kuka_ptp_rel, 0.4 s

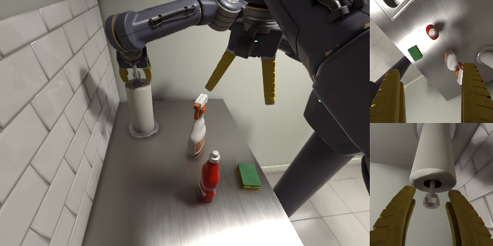R joints 109 6 -121 51 135 -125 -16, 771 -210 1177, 8 -60 -79, 99 13 0, 64. L joints 105 25 -72 108 -122 139 -80, 476 76 1272, 0 0 -100, 90 -44 0, 110. Camera 641 435 1486, -8 -76 -65, -100 6 5

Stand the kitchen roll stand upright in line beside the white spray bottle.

R: PTP_REL {A1 0.04, A2 0.04, A3 -0.02, A4 0.05, A5 0.00, A6 -0.01, A7 -0.05}
R: GRIP(24.2)
L: GRIP(109.8)
